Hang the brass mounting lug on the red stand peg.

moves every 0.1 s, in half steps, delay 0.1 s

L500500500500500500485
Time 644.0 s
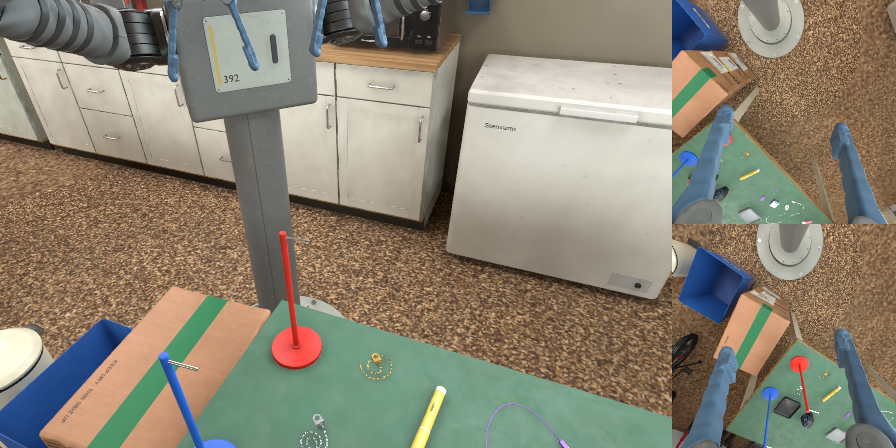C536 R444559449500600500593500536124e370519420 L504558478500600500593500536124e576522509

L502508492500498502500
L505518481500494502469
L512540451499484506500
L517564420495474511472
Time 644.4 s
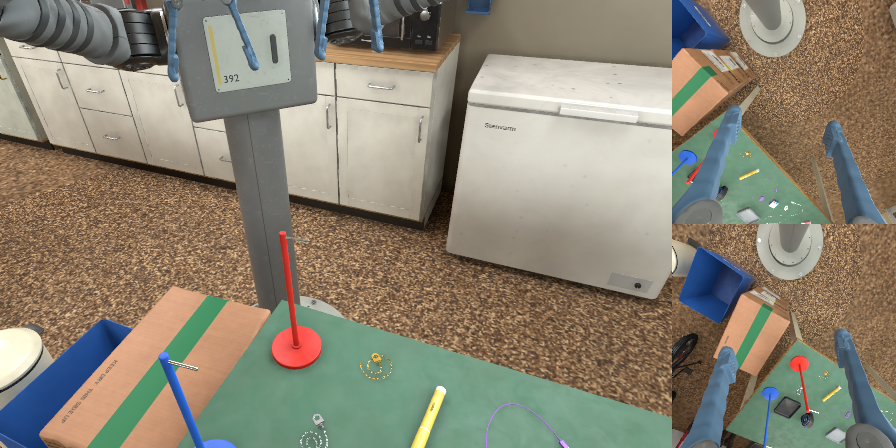C536 R444559449500600500593500536124e370519420 L505561475499600500592501539093e577524508

L523582395494464517500
L528590383493456521483
L531590380495452521500
L531588380496450524483
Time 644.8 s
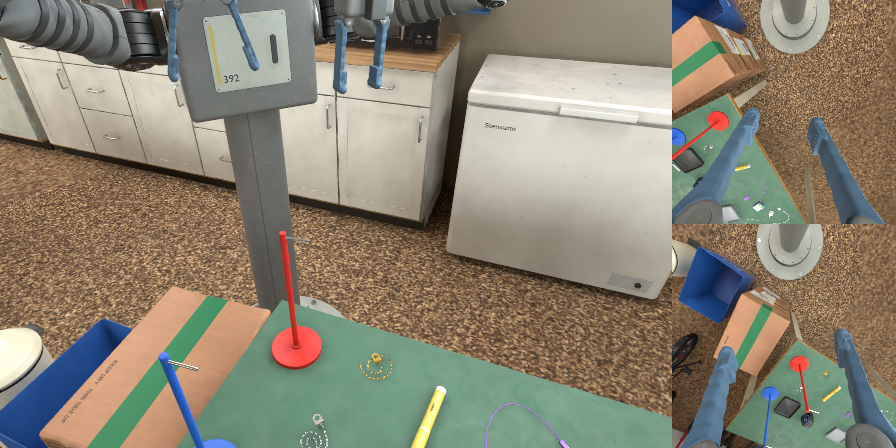C536 R444559449500600500593500536124e370519420 L509575457488599496580512559062e580537506

L533584380496448526500
L533582382498446526483
L532580384499444529500
L530580384501444529483
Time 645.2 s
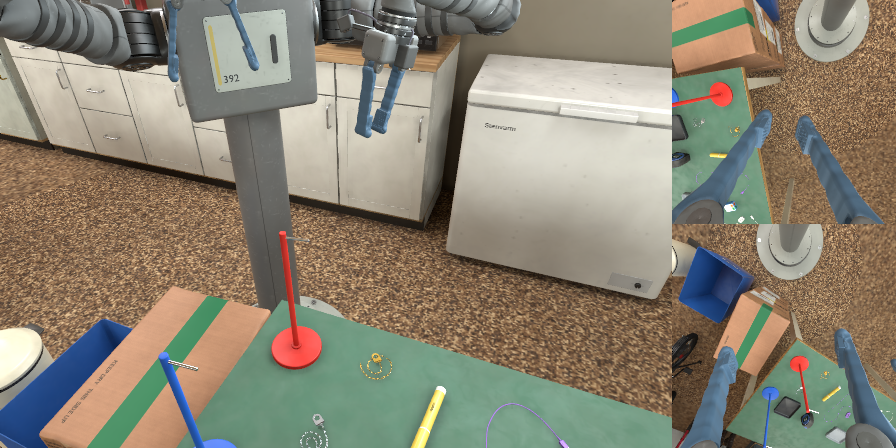C536 R444559449500600500593500536124e370519420 L514589438476597491557522579031e581550505

L530580386503444532500e492586484
L530580386505446532500
L529582388507446532500
L529582388509446533500
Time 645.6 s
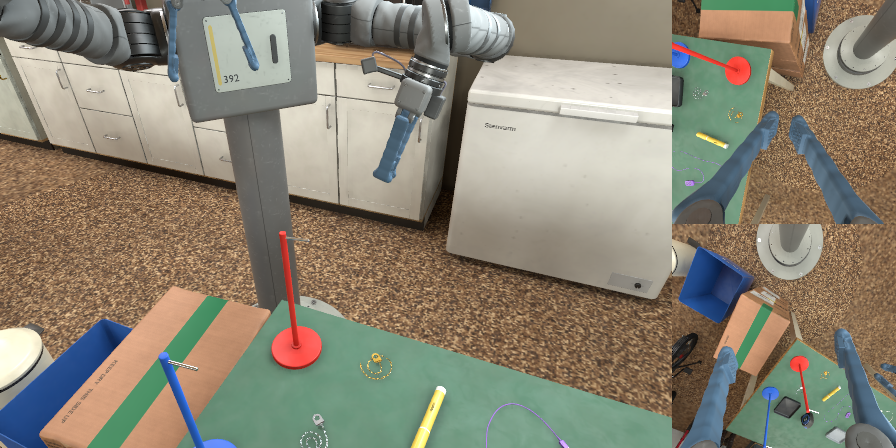C536 R444559449500600500593500536124e370519420 L519602419462591485525526593015e580563501

L527584389512446534500
L524584391514448536500
L520590392514448536500
L518594393516450537500
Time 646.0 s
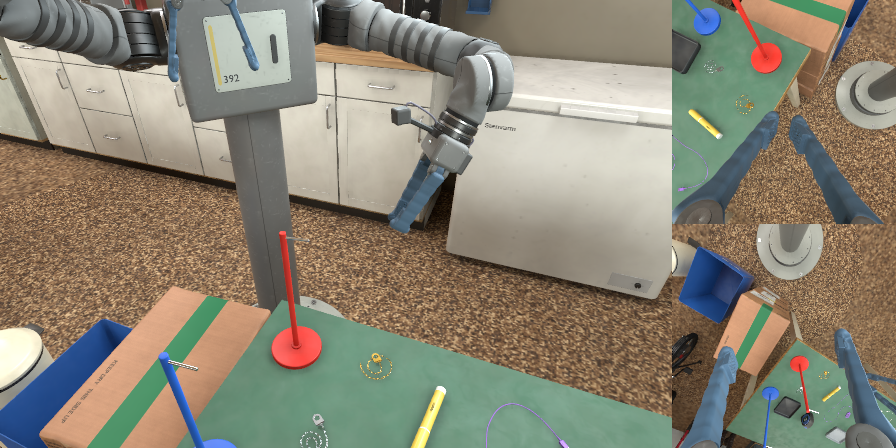C536 R444559449500600500593500536124e370519420 L523614403451585480496521598015e576572497

L512602398516454535500
L505608401516458535500
L496610415512466526500
L489602434
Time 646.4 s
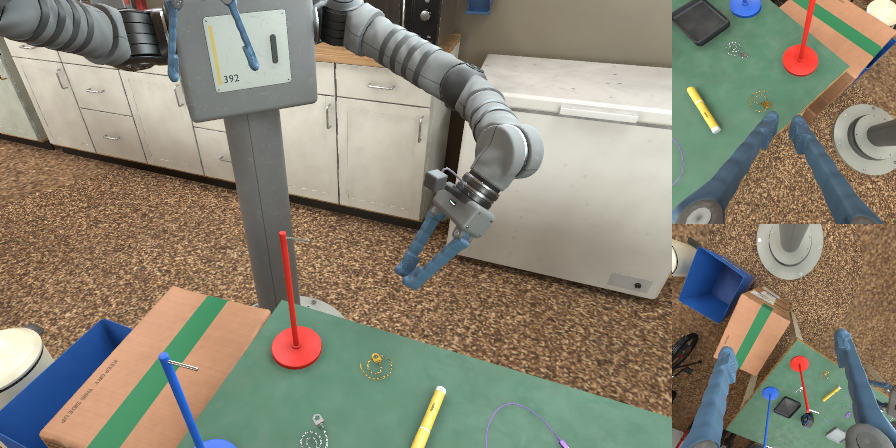C536 R444559449500600500593500536124e370519420 L525631387441576475469507595015e566582488

L484584455503490505500
L486560474
L489536485
hold
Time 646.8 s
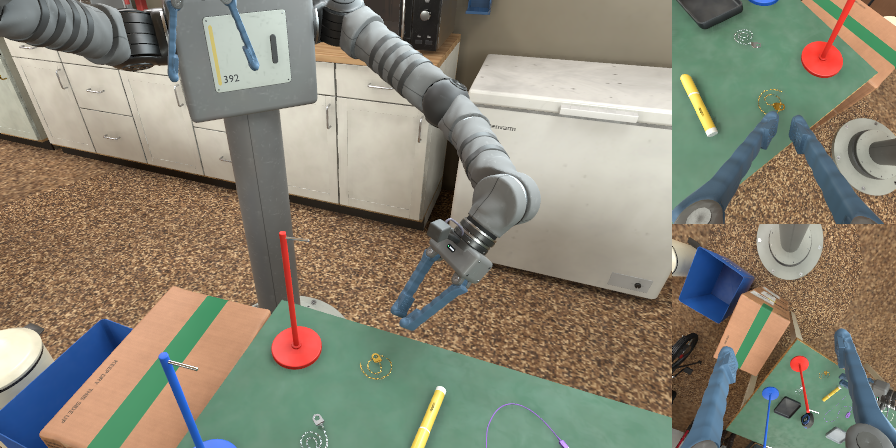C536 R444559449500600500593500536124e370519420 L523645379439574473463503593015e554588479

hold
hold
hold
L498502500
L491506496
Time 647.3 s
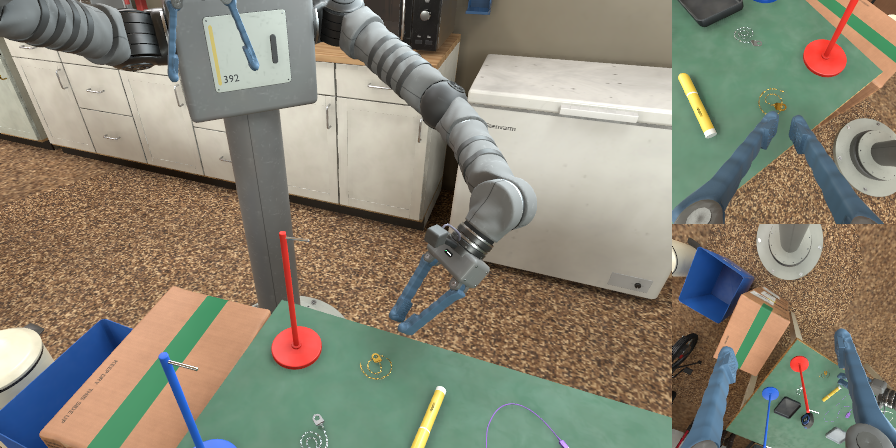C536 R444559449500600500593500536124e370519420 L522645379439575473462503593015e554588479

L480510491
L465514483
L452518478
L444524476500502500500
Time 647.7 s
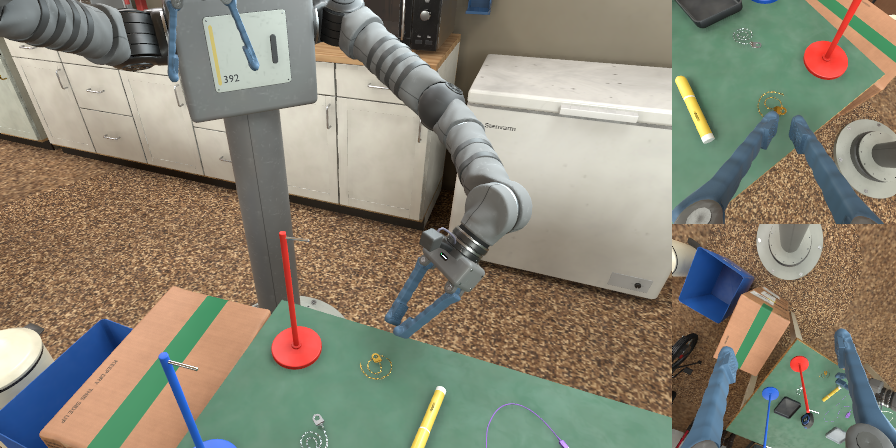C536 R444559449500600500593500536124e370519420 L519647377439574473463503593015e551589477

L446528477
L459532482
L474532488
L489528495
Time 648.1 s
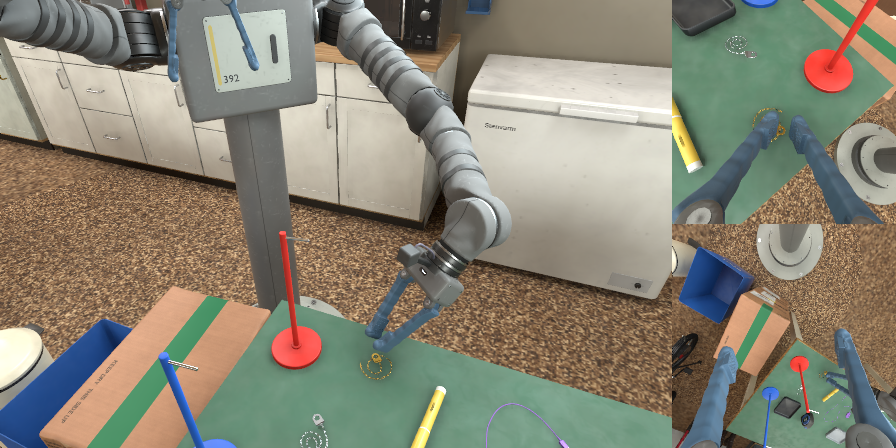C536 R444559449500600500593500536124e370519420 L511652374439574473463503593015e543590473

L495522497
L498516500
L498514500
L500516500
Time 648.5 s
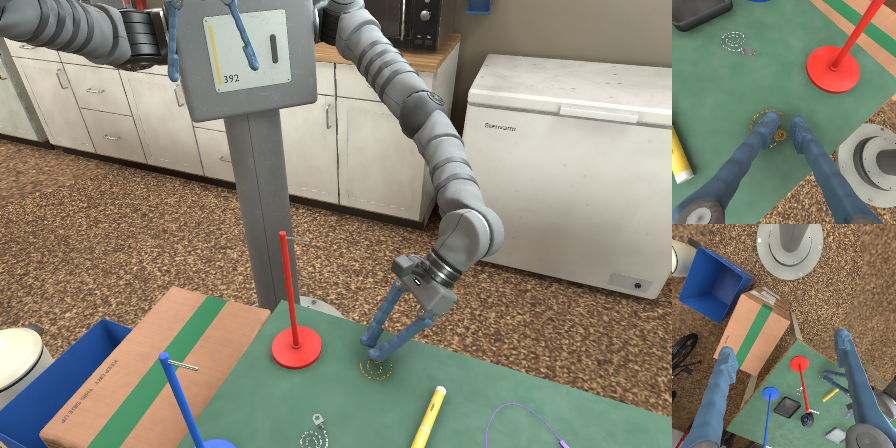C536 R444559449500600500593500536124e370519420 L509655373439574473463503593015e542591472

L500516500
L502514500
hold
hold
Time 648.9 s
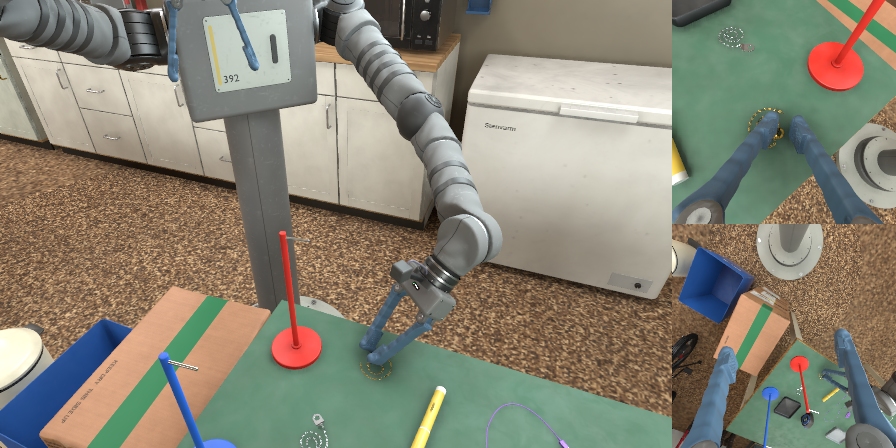C536 R444559449500600500593500536124e370519420 L509657373439574473463503593015e540591472

L500504500500500500500
hold
hold
hold
hold
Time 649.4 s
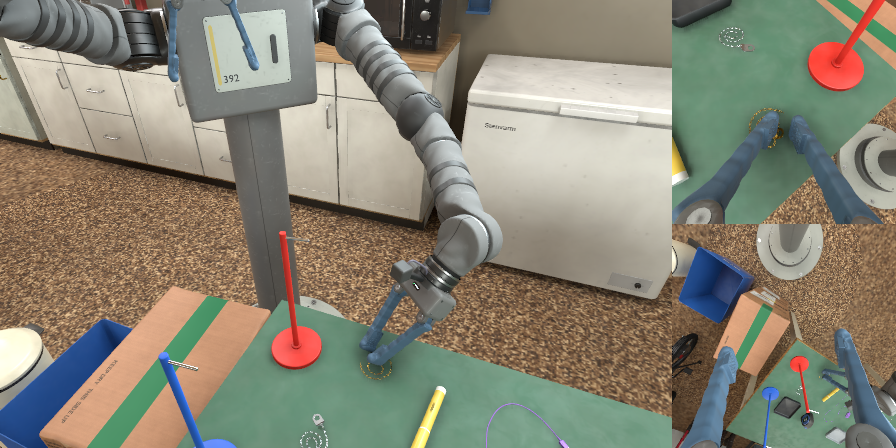C536 R444559449500600500593500536124e370519420 L509657373439574473463504593015e540591472

hold
hold
hold
hold
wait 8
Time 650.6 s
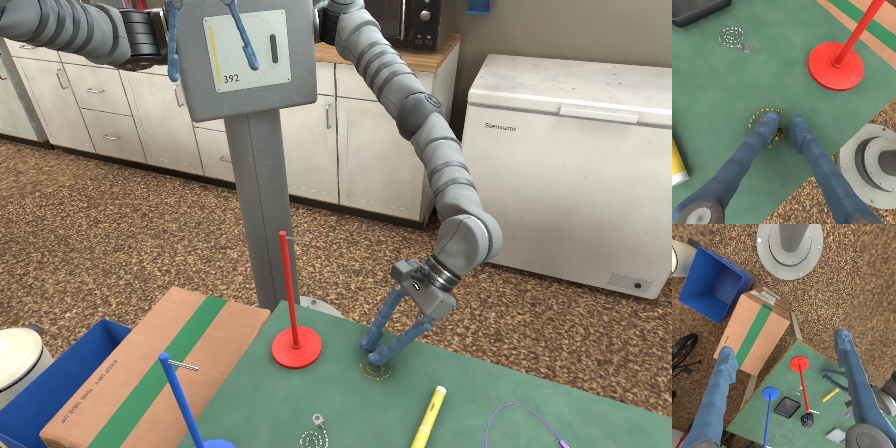C536 R444559449500600500593500536124e370519420 L509657373439574473463503593015e540591472

hold
hold
hold
hold
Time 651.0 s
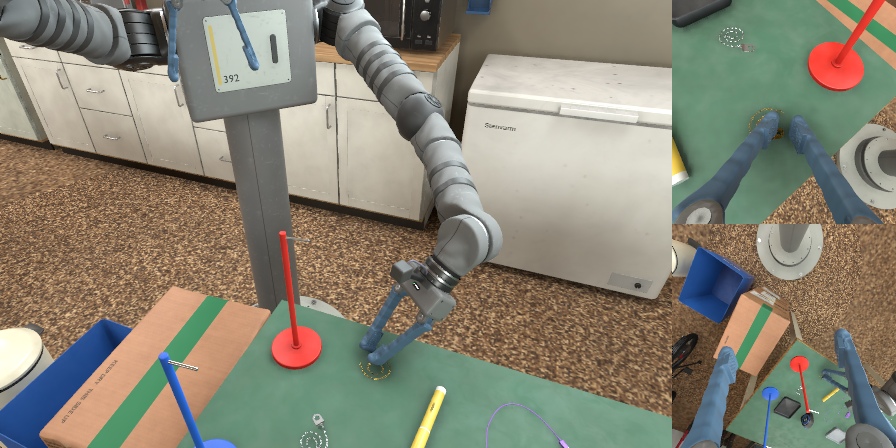C536 R444559449500600500593500536124e370519420 L509657373439574473463503593015e540591472

hold
hold
hold
hold
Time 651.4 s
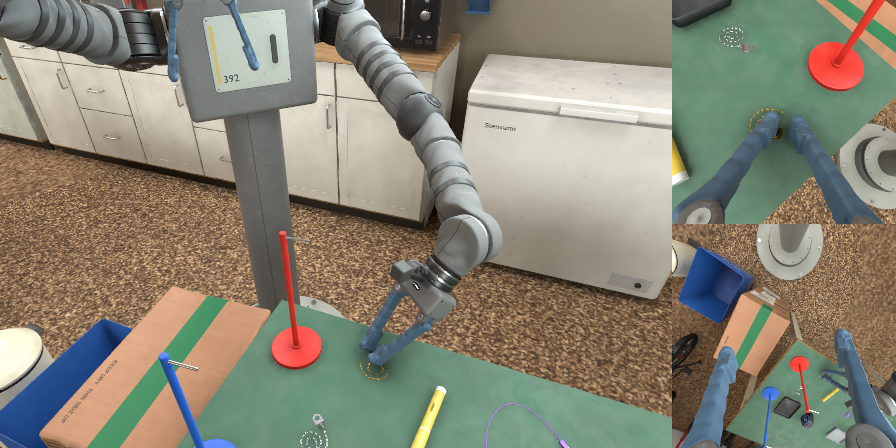C536 R444559449500600500593500536124e370519420 L509657373439574473463503593015e540591472

hold
hold
hold
hold
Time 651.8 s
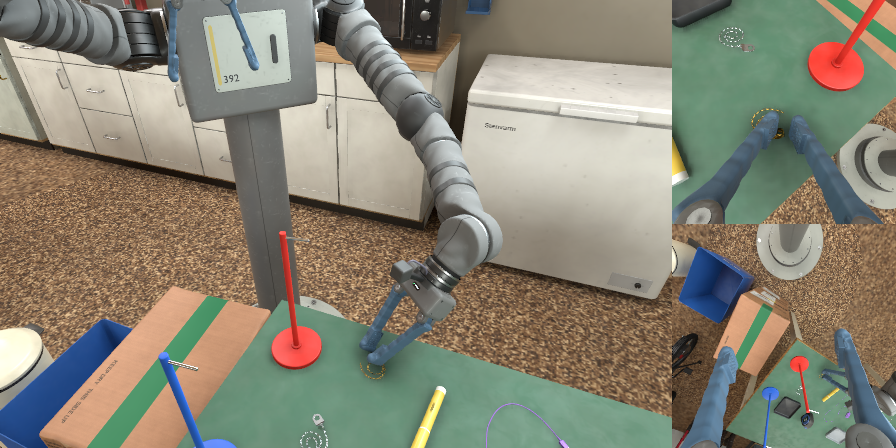C536 R444559449500600500593500536124e370519420 L509657373439574473463504593015e540591472

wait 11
L500504500500500500485
hold
hold
hold
hold
L501506504
hold
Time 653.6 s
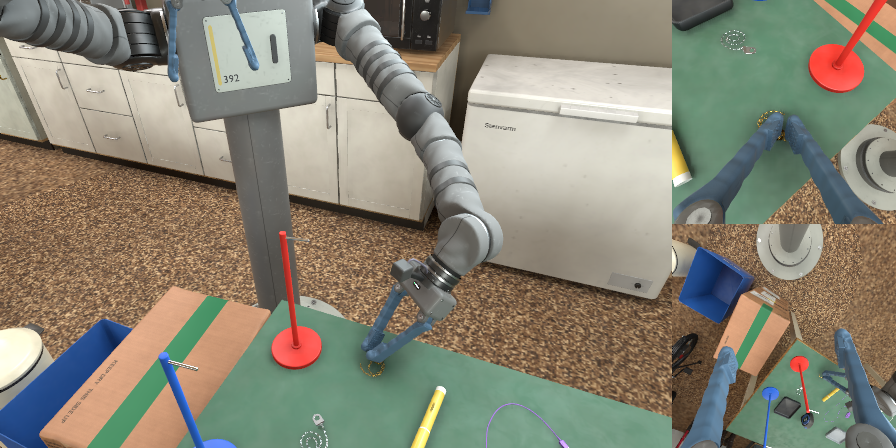C536 R444559449500600500593500536124e370519420 L509657372439574472463504593003e541591472

L501508502
L502506499
L503504497
L503502495
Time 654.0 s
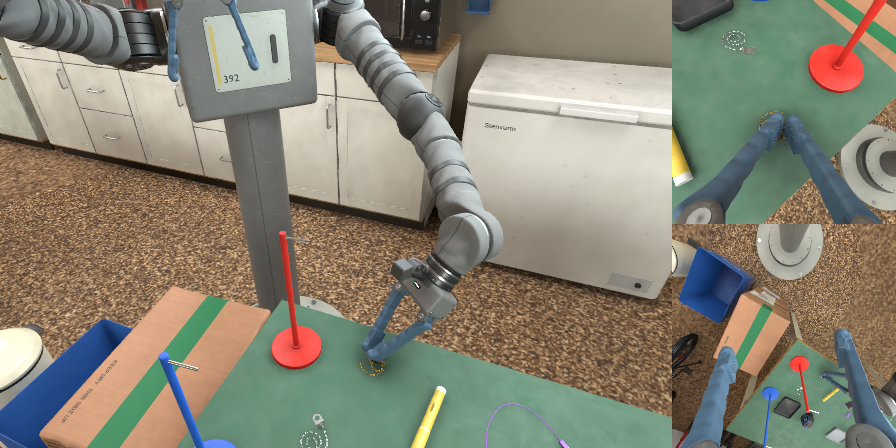C536 R444559449500600500593500536124e370519420 L510656372439574472463504593002e541591471

L503504495
hold
hold
hold
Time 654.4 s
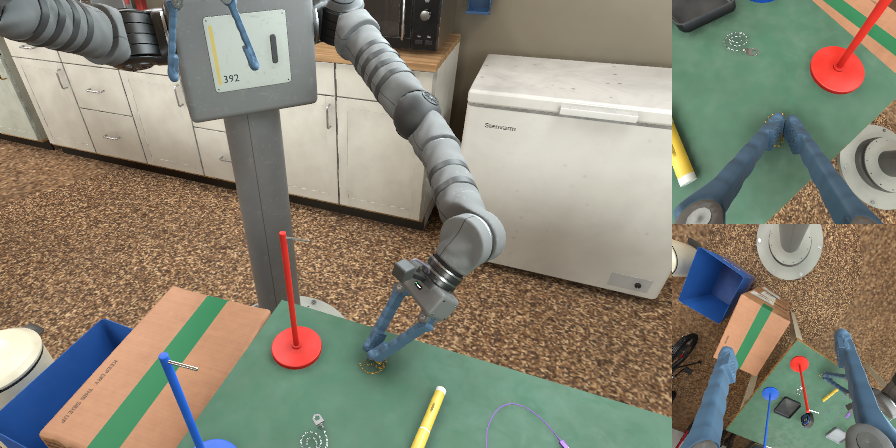C536 R444559449500600500593500536124e370519420 L510656371438574473463504593001e539590470

hold
hold
hold
hold
hold
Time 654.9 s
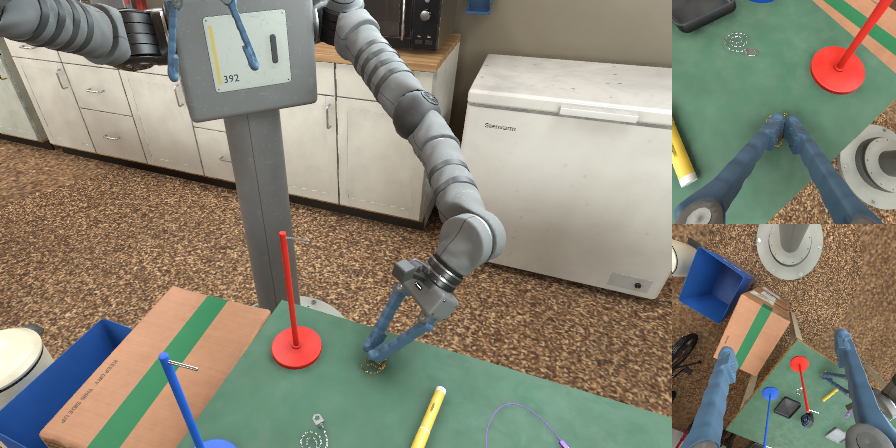C536 R444559449500600500593500536124e370519420 L510656371438574473463504593001e538589470

hold
hold
hold
hold
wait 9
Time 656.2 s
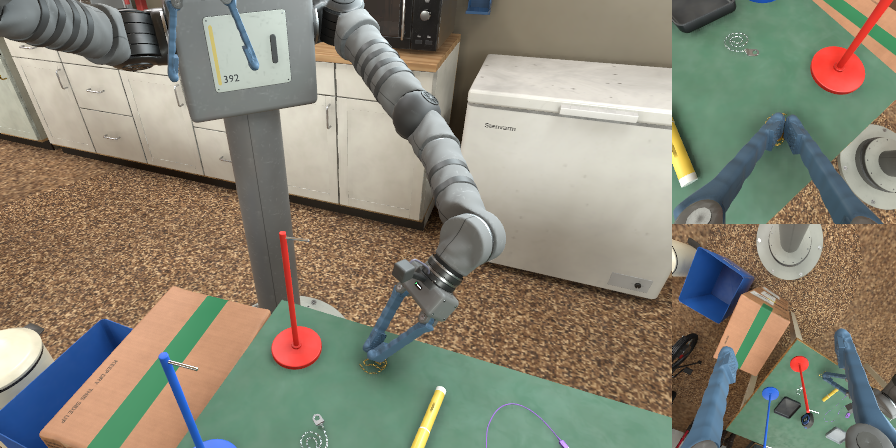C536 R444559449500600500593500536124e370519420 L510656371438574473463504593001e538589470

hold
hold
hold
hold
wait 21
